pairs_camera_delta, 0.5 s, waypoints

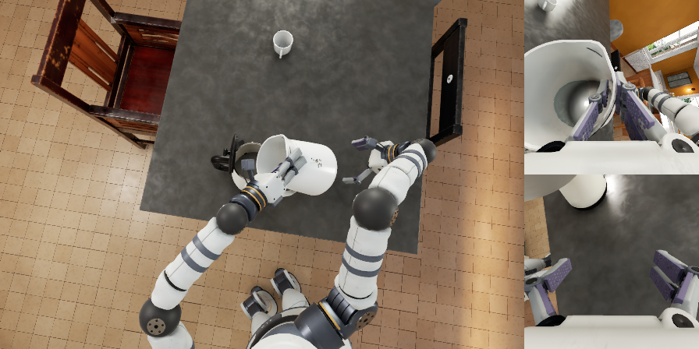R 280 -37 995, -57 9 81, 38 -85 36, 120. L 84 -40 789, 65 -59 48, 58 -3 -82, 9. Camera 1878, 0 -18 -98

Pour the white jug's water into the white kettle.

R: position x=+0 y=+0 z=+0 rotation rx=+0.0 ry=-0.1 rz=+0.0 | L: position x=+1 y=-11 z=+5 rotation rx=-0.1 ry=+1.8 rz=-0.7 grip=-9
